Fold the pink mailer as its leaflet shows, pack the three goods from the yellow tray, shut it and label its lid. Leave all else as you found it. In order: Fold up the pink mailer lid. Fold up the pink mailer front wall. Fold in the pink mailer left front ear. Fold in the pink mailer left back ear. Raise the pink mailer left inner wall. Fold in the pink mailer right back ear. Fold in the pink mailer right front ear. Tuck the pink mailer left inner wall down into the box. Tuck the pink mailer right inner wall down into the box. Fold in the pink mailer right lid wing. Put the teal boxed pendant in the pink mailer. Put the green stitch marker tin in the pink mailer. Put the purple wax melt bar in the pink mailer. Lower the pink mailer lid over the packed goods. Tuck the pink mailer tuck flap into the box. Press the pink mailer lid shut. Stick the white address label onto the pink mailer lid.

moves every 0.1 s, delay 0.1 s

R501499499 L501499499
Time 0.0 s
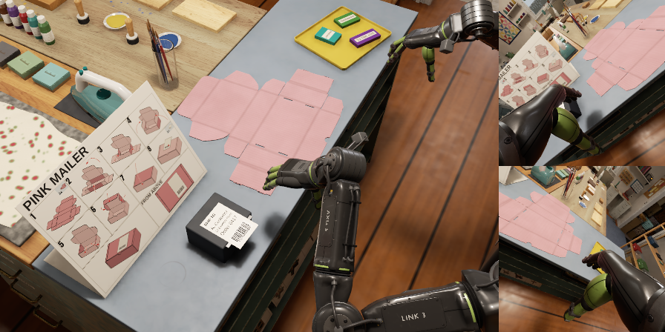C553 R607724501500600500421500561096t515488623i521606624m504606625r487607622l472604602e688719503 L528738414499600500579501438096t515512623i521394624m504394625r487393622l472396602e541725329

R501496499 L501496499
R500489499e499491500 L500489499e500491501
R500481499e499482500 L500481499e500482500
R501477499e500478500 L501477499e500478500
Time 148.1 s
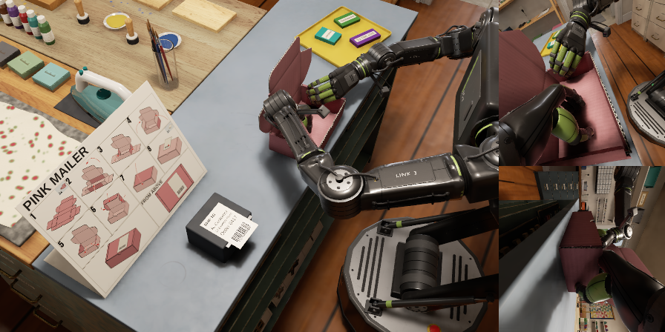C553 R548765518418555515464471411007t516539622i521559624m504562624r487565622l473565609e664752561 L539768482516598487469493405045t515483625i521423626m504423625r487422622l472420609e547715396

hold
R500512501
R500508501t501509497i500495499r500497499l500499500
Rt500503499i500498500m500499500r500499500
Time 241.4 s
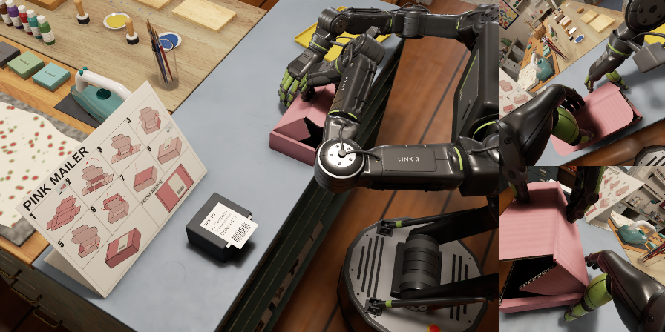C553 R540760514503598482415493447096t515488623i521606624m504606625r487607622l473601604e624737566 L550735488505600503587497450051t515486625i521421625m504420625r488420622l473418609e546699401

L497509501502500505500
L496508502
L495508502500500499500t500498499
L494508503499500497500
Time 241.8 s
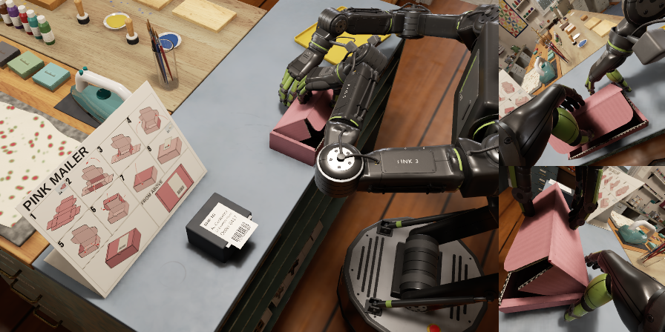C553 R540760514503598482415493447096t515488623i521606624m504606625r487607622l473601604e624737566 L548738489500600506587503450052t515488625i521421625m504420625r488420622l473418609e546701400

L494506503499500497500
L496504501499500498500
L498502500t500496500m500501500
Lt500495500
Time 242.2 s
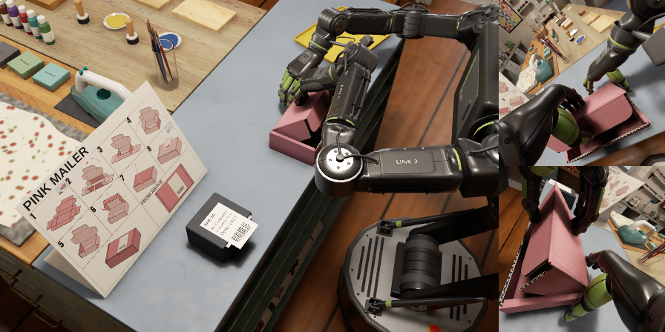C553 R540760514503598482415493447096t515488623i521606624m504606625r487607622l473601604e624737566 L546741490504600504587499450053t515488624i521421625m504420625r488420622l473418609e546703401

L499501499500500500500i500502500r500506500l500505500
Lt500490500i500504500m500502500
Lt500491500
Lt500493500m500501500r500502499
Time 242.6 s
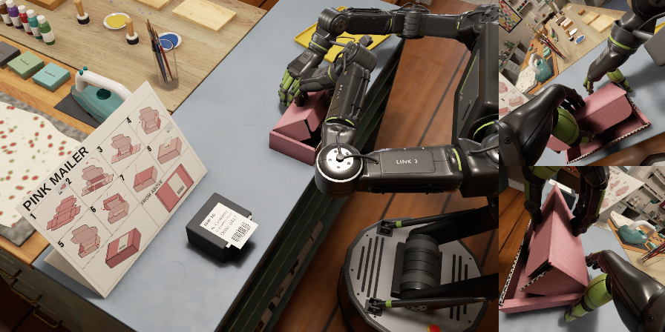C553 R540760514503598482415493447096t515488623i521606624m504606625r487607622l473601604e624737566 L545741490504600504587499450050t515487624i521423625m504421625r488424622l473423609e546703401

Lt500496500i500501500
Ri500499500 Lt500498500i500499500m500499500
Ri500498500 L504505498503500505500t500499500r499500500
Ri500497501 L507510496506500512500
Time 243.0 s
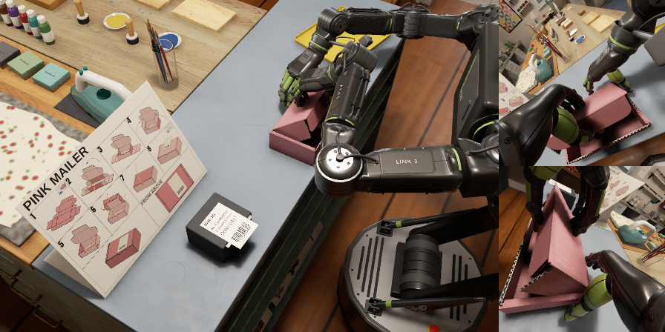C553 R540760514503598482415493447096t515487623i521605624m504606625r487607622l473601604e624737566 L545741490503600505587500450050t515487624i521423625m504421625r488425621l473423609e546703401

Ri500496501 L509514495507500513500i500499500
Ri500495502 L509515495506500511500t500498500r501500500e501510494
Ri501494502 L508515495505500508500t500497500r501500500
Ri501494502 L507514496503500505500t500494500i500501500m500501500
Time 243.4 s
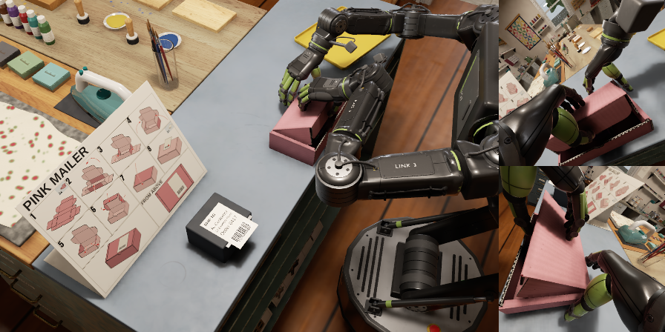C553 R540760514503598482415493447096t515487623i520603625m504606625r487607622l473601604e624737566 L548746489485598515585521451054t515489624i521421625m504420625r487423621l473423609e546707398

Ri501493502 L507512496502500503500t501490499i500503499m500502500
L507510496502500504500
L507508496502500504500i500503500r500501500
L506507496502500503500r500501500
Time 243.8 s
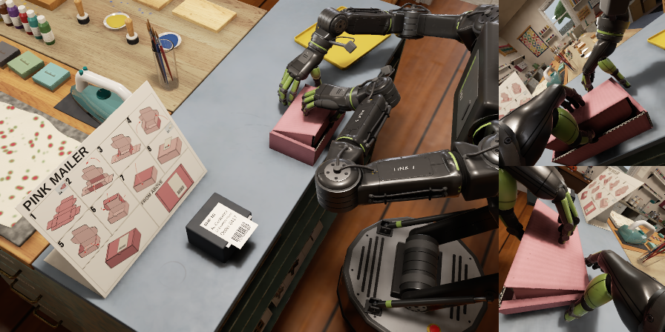C553 R540760514503598481415493448096t515487623i521598626m504606625r487607622l472601604e624737566 L550750488476595519582530452053t515487624i521421625m504417625r488422622l473423609e547711397

L504506497502500501500
L503504498501500500500r500501500
Ri501498500
Ri501499500
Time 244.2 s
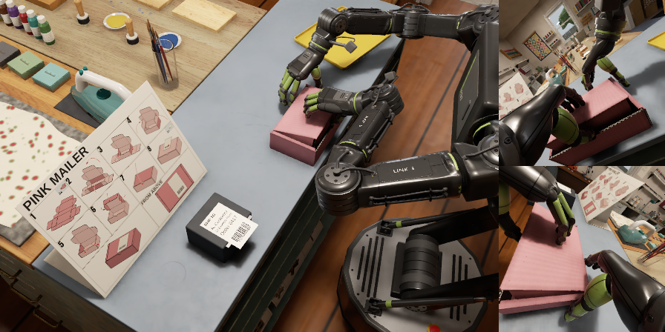C553 R540760514503598482415493447096t515487623i521597626m504606625r487607622l472601604e624737566 L551751488474594521581534452053t515487624i521421625m504417625r488422622l473423609e547713397

hold
hold
Ri500499500 L501499499500500500500
hold
hold
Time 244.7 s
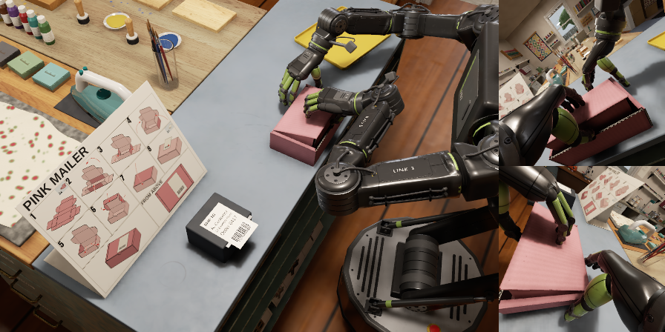C553 R540760514503598482415493447096t515487623i521597626m504606625r487607622l472601604e624737566 L551751488473594522581534452052t515487624i521421625m504417625r488422622l473423609e547713397

hold
L501499499500500500500
hold
Ri500498501
hold
Lt500494500m500503500
L500501499498502496500t500498500i500501500m500501500
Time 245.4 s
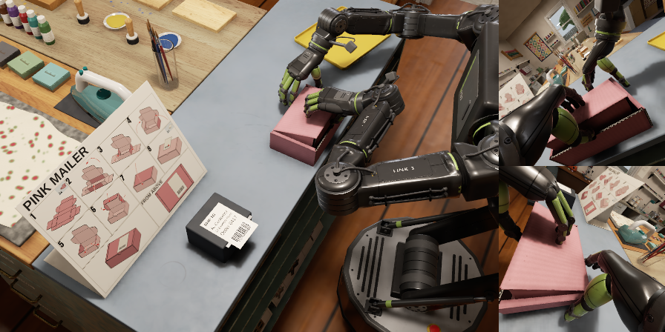C553 R540760514503598482415493447096t515487623i520597627m504606625r487607622l472601604e624737566 L551751488473594522581534452052t515486624i521421625m504418625r488422622l473423609e547713397

L501502499496505492500t500501500i500499500m500499500r500499500l500499500
Ri501499500 L501502499495506491500t500503500i500497500m500497500r500497500l500497500
Ri501500500 L500501500495506492500t500499500i500499500m500499500r500498500l500498500
L500501501495506492500t500501500i500498500m500498500r500497500l500497500
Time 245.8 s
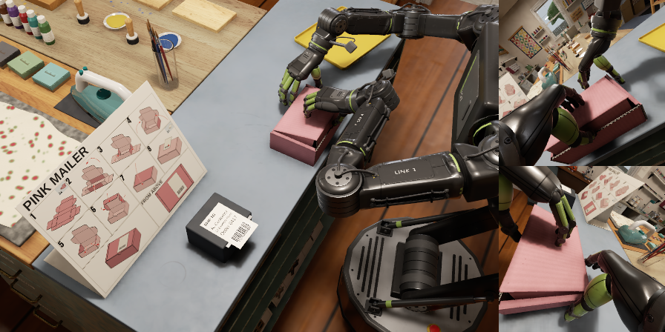C553 R540760514503598482415493447096t515487623i520597627m504606625r487607622l472601604e624737566 L551751487483597517580524445058t515490624i521419625m504415625r488421622l473421609e547711395

L501500501495506492500t500507500i500490500m501492501r500489500l500491500
Ri501501500 L501501500494504491500t500512500i500485500m501486501r500486500l500485498
L501503499493502490500t500510500m501486500
Ri501501499 L501503499492501489500t500504500i500496500m500490500l500494498
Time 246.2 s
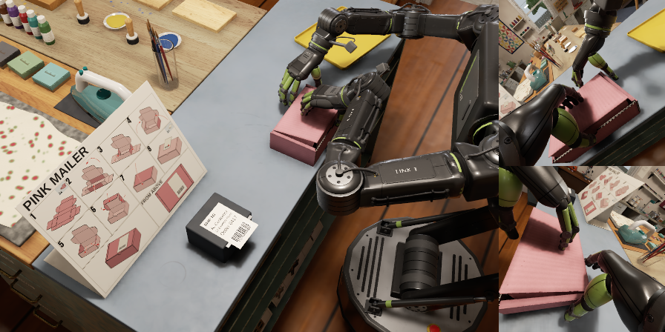C553 R540760514503598482415493447096t515487623i521599626m504606625r487607622l472602604e624737566 L552752487497600508578507438081t515500624i521405626m504404625r488407622l473407608e546708394

Ri501501499 L500503500491500488500i500501500m500494500
L500503500492500489500i500502500e499493510
Ri501499501 L500503500494500491500t500499500m500498500
Ri500497501 L500505499496500494500
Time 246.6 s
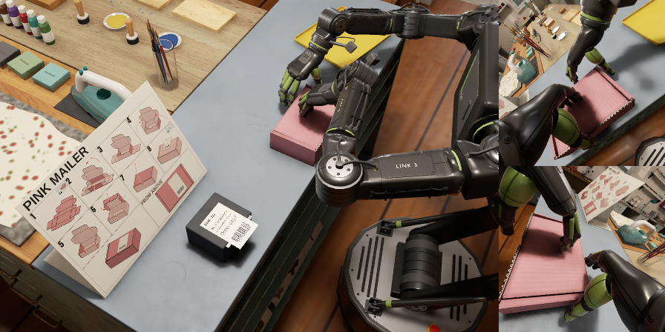C553 R540760514503598482415493447096t515487623i521600626m504606625r487607622l472602604e624737566 L552752488511599498578490439082t515500624i521406626m504401624r488406622l473406607e546705398

L501507498m501499501
Ri500499500 L502505498m501500502
L502502498
L502499498m501501503
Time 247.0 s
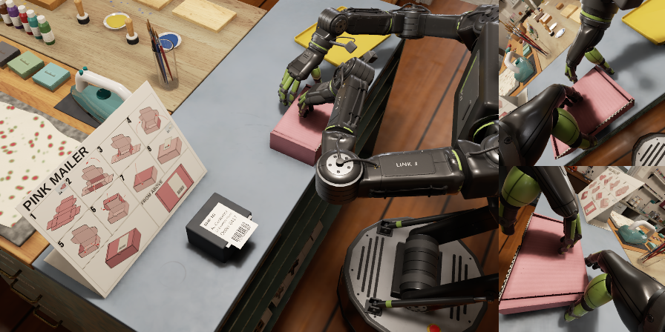C553 R540760514503598482415493447096t515487623i521598626m504606625r487607622l472602604e624737566 L552751488512599497578488439081t515500624i521406626m504401624r488406622l473406607e546705398

Ri500499500 L501496498m501502502
L499486495m501503502
L497474493m500504500
Ri500502500 L498476494m499504499
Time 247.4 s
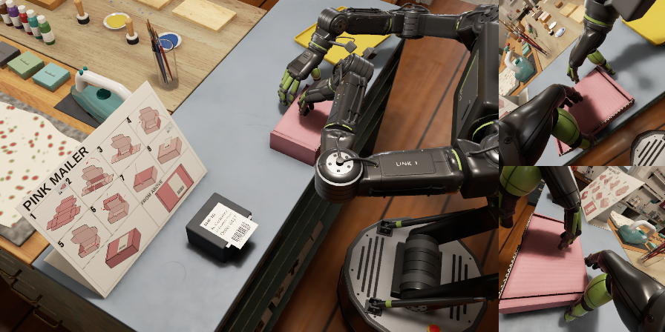C553 R540760514503598482415493447096t515487623i521598626m504606625r487607622l472602604e624737566 L551746486514599496578486439080t515500624i521406626m505403627r488406622l473406607e546702397

L500486496
Ri500504499 L500494497
Ri500506498 L500497498
Ri500506498
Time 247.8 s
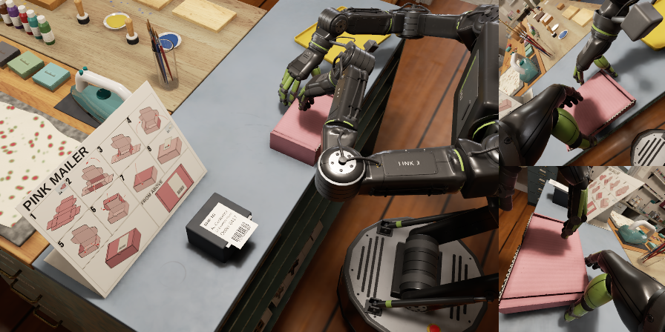C553 R540760514503598482415493447096t515487623i521601625m504606625r487607622l472602604e624737566 L551742485514599495578486439078t515500624i521406626m504406626r488406622l473406607e546700396

hold
Ri500501500
hold
L500499497t500495500i500504500m500504500r500505500l500504502
R497496503 L494497481503500504500t500487500i500511500m500512500r500512500l500511502
